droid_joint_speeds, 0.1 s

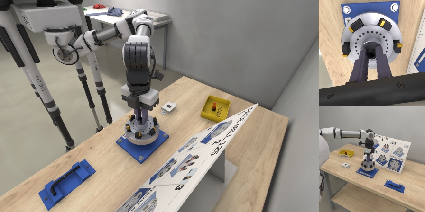R joints -52 110 89 99 70 88 -151, 748 5 943, 0 0 -100, 97 24 0, 15. Torso joints 560. Base. Camera 1058 -245 1329, -52 57 -64, 72 69 2

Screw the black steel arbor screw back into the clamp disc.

[0.00, 0.00, 0.00, 0.00, 0.00, 0.00, 0.00, 1.00, 0.000, 0.000, 0.000, 0.00]
